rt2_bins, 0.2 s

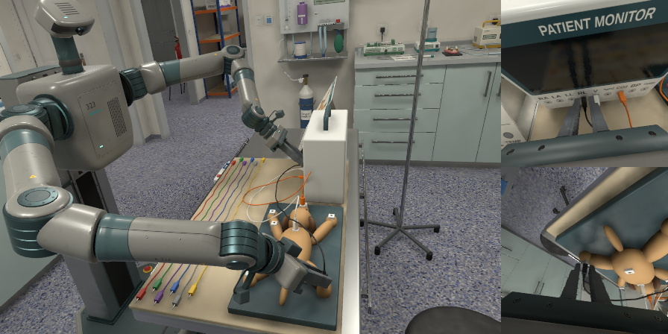R 842 -315 81, 50 50 -71, -71 70 0, 21. L 728 268 72, 71 0 -71, 1 -100 0, 21. Base. Camera 899 -871 641, -29 85 -44, 96 27 -10

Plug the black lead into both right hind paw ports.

0 128 128 128 128 128 128 204 128 128 128 128 128 128 204 128 128 128
